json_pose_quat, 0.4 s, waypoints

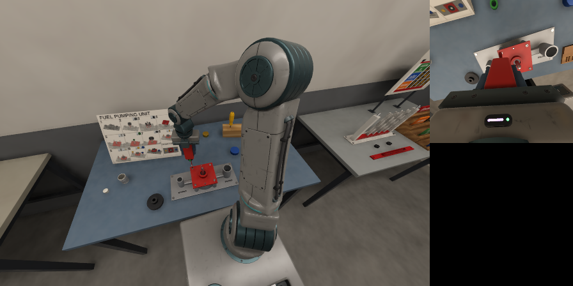R 437 122 221, -1 0 -100, -26 -97 0, 42. Base. Camera -1 127 759, 63 -19 -75, -29 -96 0
{"arm": {"position": [0.437, 0.122, 0.221], "rotation": [0.001, -0.992, 0.129, 0.004], "gripper": 0.042}, "base": [0.000, 0.000, 0.000]}

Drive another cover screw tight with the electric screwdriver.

{"arm": {"position": [0.434, 0.097, 0.250], "rotation": [0.001, -0.991, 0.131, 0.003], "gripper": 0.032}}
